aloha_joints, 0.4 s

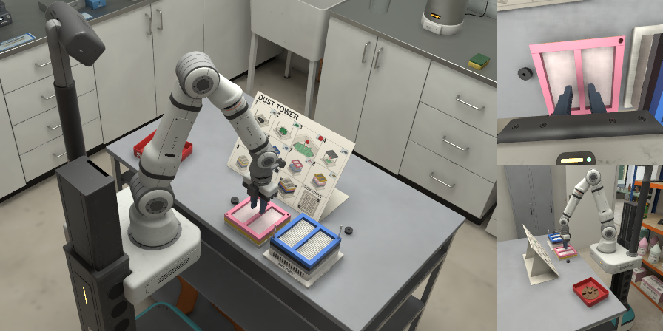R joints 27 15 138 -1 28 -27, 363 -155 927, -1 0 -100, 1 -100 0, 26. Torso joints 513. Base. Camera -716 -1026 2283, 58 50 -65, 68 -73 6
[0.471, 0.254, 2.406, -0.010, 0.486, -0.471, 0.24, 0.513, 0.000, 0.000, 0.000]

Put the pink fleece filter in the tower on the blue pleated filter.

[0.473, 0.316, 2.419, -0.009, 0.407, -0.474, 0.24, 0.513, 0.000, 0.000, 0.000]
